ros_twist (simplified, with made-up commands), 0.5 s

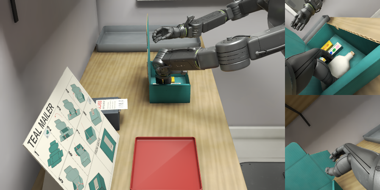R 584 -180 173, 47 87 -14, 88 -46 10, 27, tips 13 20 104, 18 59 105, 4 59 105, -10 60 103, -24 61 92. L 554 59 20, 1 0 -100, 1 100 0, 64, tips 13 1 104, 20 -76 105, 5 -76 105, -8 -34 48, -18 -33 43. Camera 569 1424 719, 5 -88 -46, -100 -5 -3

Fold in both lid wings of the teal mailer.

right_twist: {linear: {x: 0.000, y: 0.000, z: 0.000}, angular: {x: 0.00, y: 0.00, z: 0.00}}
right_gripper: {position: 0.027}
right_thumb: {thumb_x: 0.000, thumb_y: 0.000, thumb_z: 0.000}
right_index: {index_x: 0.000, index_y: 0.000, index_z: 0.000}
right_middle: {middle_x: 0.000, middle_y: 0.000, middle_z: 0.000}
right_ring: {ring_x: 0.000, ring_y: 0.000, ring_z: 0.000}
right_little: {little_x: 0.000, little_y: 0.000, little_z: 0.000}
left_twist: {linear: {x: -0.021, y: 0.014, z: 0.173}, angular: {x: -0.15, y: 0.07, z: 0.15}}
left_gripper: {position: 0.065}
left_thumb: {thumb_x: -0.001, thumb_y: -0.002, thumb_z: 0.000}
left_index: {index_x: 0.000, index_y: -0.004, index_z: 0.000}
left_middle: {middle_x: 0.000, middle_y: -0.002, middle_z: 0.000}
left_ring: {ring_x: 0.000, ring_y: 0.002, ring_z: 0.010}
left_little: {little_x: 0.001, little_y: 0.002, little_z: 0.009}
